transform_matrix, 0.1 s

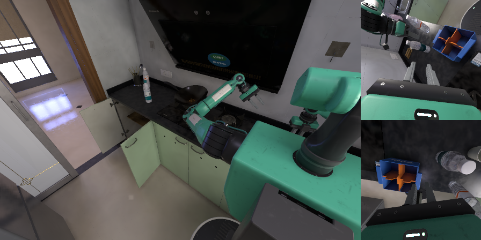R 549 1 1056, -5 4 -100, 33 -94 -5, 22. L 594 233 1155, -1 -81 -58, -28 56 -78, 30. Base. Camera -317 104 1687, 59 51 -63, 63 -77 -3
right matrix: 0.942 0.333 -0.049 0.549 0.335 -0.941 0.039 0.001 -0.033 -0.053 -0.998 1.056; gripper: 0.022
left matrix: -0.961 -0.277 -0.010 0.594 -0.154 0.564 -0.811 0.233 0.231 -0.778 -0.584 1.155; gripper: 0.030
base: 0.000 0.000 0.000

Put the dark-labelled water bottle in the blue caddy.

right matrix: 0.901 0.433 0.022 0.579 0.431 -0.901 0.052 -0.040 0.043 -0.037 -0.998 1.083
left matrix: -0.961 -0.275 -0.012 0.595 -0.152 0.565 -0.811 0.232 0.230 -0.777 -0.585 1.155
